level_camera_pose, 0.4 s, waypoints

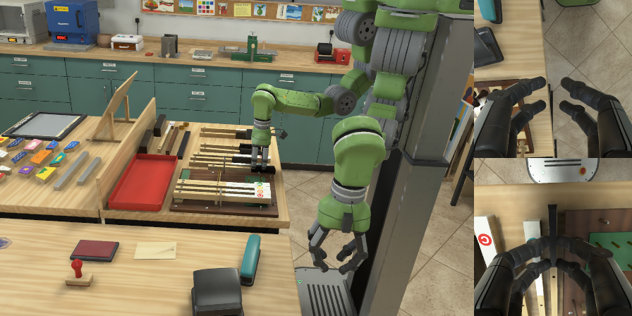R 114 642 1242, 0 100 0, -2 0 -100, 4, tips 18 -10 146, 18 11 146, -18 10 146, -18 -10 146. L 216 505 586, 0 100 0, 99 0 -11, 18, tips 19 17 147, 18 -17 146, -18 -17 146, -18 17 146. Base. Camera 677, 2 45 89, 100 -6 0
R529660561500600500498500400004t500500500i500500500m500500500r500500500 L554626397500600500599500489018t500500500i500500500m500500500r500500500 B500500500

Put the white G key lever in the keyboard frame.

R529660561500600500498500400011t500496500i500504501m500503501r500497501 Li500499500r500501500
